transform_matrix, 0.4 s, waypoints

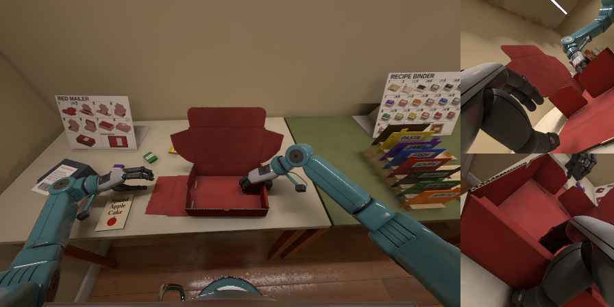R 446 -96 16, 0 3 -100, 5 100 3, 58, tips 15 11 124, 21 87 125, 4 83 125. L 450 301 64, 26 -73 -64, -21 60 -77, 45, tips 15 -17 124, 21 -77 125, 4 -77 125. Base. Head 0 48. Camera 138 0 565, 67 0 -74, 0 -100 0
right matrix: -0.999 0.051 0.004 0.446 0.051 0.998 0.029 -0.096 -0.002 0.030 -1.000 0.016; gripper: 0.058; thumb: 0.015 0.011 0.124; index: 0.021 0.087 0.125; middle: 0.004 0.083 0.125
left matrix: -0.943 -0.211 0.256 0.450 -0.332 0.603 -0.725 0.301 -0.002 -0.769 -0.639 0.064; gripper: 0.045; thumb: 0.015 -0.017 0.124; index: 0.021 -0.077 0.125; middle: 0.004 -0.077 0.125
base: 0.000 0.000 0.000
head: -0.001 0.837

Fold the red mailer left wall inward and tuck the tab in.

right matrix: -0.999 0.051 0.000 0.445 0.051 0.999 -0.002 -0.098 0.000 -0.002 -1.000 0.006; gripper: 0.056; thumb: 0.015 0.012 0.125; index: 0.021 0.085 0.125; middle: 0.004 0.082 0.125
left matrix: -0.941 -0.214 0.260 0.451 -0.337 0.605 -0.721 0.306 -0.003 -0.767 -0.642 0.062; thumb: 0.015 -0.016 0.124; middle: 0.005 -0.077 0.125
head: -0.003 0.839
